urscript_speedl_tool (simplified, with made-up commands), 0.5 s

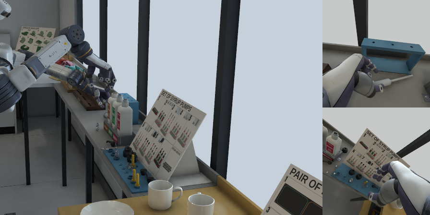R -215 346 1593, 1 100 0, 93 -1 37, 38, tips 15 21 125, 23 73 125, 7 73 125, -10 40 66, -21 39 59. L -274 587 2280, 44 75 -49, -74 1 -67, 20, tips 15 -22 125, 16 -71 126, 6 -44 74, -10 -40 66, -21 -39 60. Base. Camera 659, 1 25 97, 100 -4 0

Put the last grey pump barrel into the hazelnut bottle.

right: speedl(in_tool([0.000, 0.000, 0.000, 0.00, 0.00, 0.00]), a=5)
right: rq_move(155)
right: set_thumb([0.000, 0.000, 0.000])
right: set_index([0.000, 0.000, 0.000])
right: set_middle([0.000, 0.000, 0.000])
right: set_ring([0.000, 0.000, 0.000])
right: set_little([0.000, 0.000, 0.000])
left: speedl(in_tool([-0.046, -0.005, 0.054, -0.01, 0.01, -0.01]), a=5)
left: rq_move(200)
left: set_thumb([0.000, 0.000, 0.000])
left: set_index([0.000, 0.000, 0.000])
left: set_middle([0.000, 0.000, 0.000])
left: set_ring([0.000, 0.000, 0.000])
left: set_little([0.000, 0.000, 0.000])
set_base([0.000, 0.000, 0.000])
